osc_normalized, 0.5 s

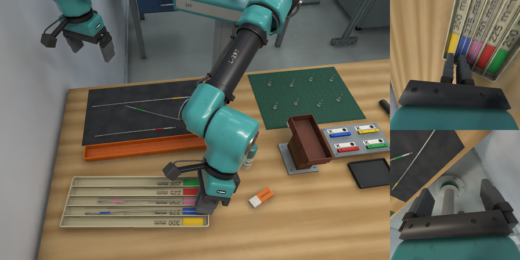R 688 -225 131, 0 0 -100, 0 -100 0, 94. L 950 209 37, 51 -9 -86, -79 -43 -43, 10. Camera 1127 255 605, -52 -21 -83, -37 93 0

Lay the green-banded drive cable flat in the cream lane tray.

[0.000, 0.000, 0.000, 0.000, 0.000, 0.000, -1.00, -0.029, -0.021, 0.164, 0.008, 0.021, -0.007, 0.79]
